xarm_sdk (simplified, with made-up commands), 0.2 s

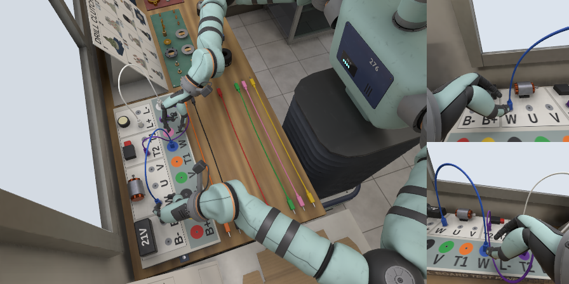R 599 -68 96, 20 58 -79, 95 -32 1, 11, tips 13 23 105, 13 56 105, 6 37 62. L 672 130 98, 24 -59 -77, -93 -36 -2, 11, tips 13 -23 105, 13 -56 105, 6 -37 62. Base. Camera 589 328 746, -11 -44 -89, -95 30 -3
right.set_servo_cartesian([599.2, -67.8, 96.2, 179.0, -37.7, 72.1])
right.set_gripper_position(118)
right.move_thumb(12.5, 22.6, 104.6)
right.move_index(12.6, 55.7, 105.1)
right.move_middle(5.5, 37.1, 61.7)
left.set_servo_cartesian([672.3, 130.2, 98.3, -178.6, -39.4, -69.5])
left.set_gripper_position(115)
left.move_thumb(13.0, -22.8, 104.6)
left.move_index(12.7, -56.0, 105.3)
left.move_middle(5.6, -36.7, 61.8)
base.move(0.0, 0.0, 0.0)

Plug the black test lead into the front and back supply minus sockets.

right.set_servo_cartesian([583.6, -71.4, 123.5, 178.2, -28.5, 74.0])
right.set_gripper_position(121)
right.move_thumb(12.4, 22.7, 104.6)
right.move_index(12.5, 55.5, 105.1)
right.move_middle(5.5, 37.1, 61.0)
left.set_servo_cartesian([653.6, 132.0, 125.5, -177.4, -30.2, -72.3])
left.set_gripper_position(111)
left.move_thumb(12.9, -22.9, 104.6)
left.move_index(12.6, -55.4, 105.2)
left.move_middle(5.5, -36.4, 61.6)
base.move(0.0, 0.1, 0.0)
